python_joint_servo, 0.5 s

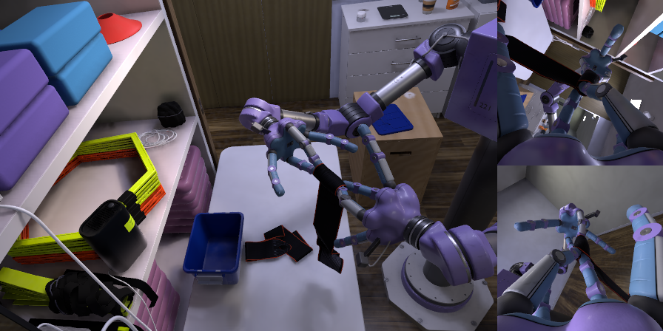R joints 53 15 68 142 -120 161, 699 -134 550, 0 100 -7, 3 -7 -100, 0, tips 0 -11 182, 115 0 177, 3 6 182, -115 0 177. L joints 52 -6 76 115 -118 -125, 687 -54 538, 0 -98 -21, 93 -8 37, 1, tips 0 10 181, 146 0 158, 0 -11 182, -145 0 158. Camera 1078 303 1140, -30 -66 -69, -83 54 -15
right.servo_j([0.923, 0.262, 1.195, 2.477, -2.102, 2.814])
right.gripper.move(0.000)
right.move_thumb(0.000, -0.011, 0.182)
right.move_index(0.115, 0.000, 0.177)
right.move_middle(0.003, 0.006, 0.182)
right.move_ring(-0.115, 0.000, 0.177)
left.servo_j([0.910, -0.101, 1.323, 2.003, -2.063, -2.176])
left.gripper.move(0.001)
left.move_thumb(0.000, 0.010, 0.181)
left.move_index(0.146, 0.000, 0.158)
left.move_middle(0.000, -0.011, 0.182)
left.move_ring(-0.145, 0.000, 0.158)

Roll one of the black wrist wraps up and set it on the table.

right.move_thumb(0.000, 0.003, 0.175)
right.move_index(0.116, 0.000, 0.177)
right.move_middle(0.000, -0.010, 0.174)
right.move_ring(-0.116, 0.000, 0.177)
left.servo_j([0.916, -0.099, 1.315, 2.003, -2.061, -2.179])
left.gripper.move(0.000)
left.move_thumb(0.000, -0.004, 0.174)
left.move_index(0.139, 0.000, 0.164)
left.move_middle(0.000, 0.010, 0.174)
left.move_ring(-0.138, 0.000, 0.164)
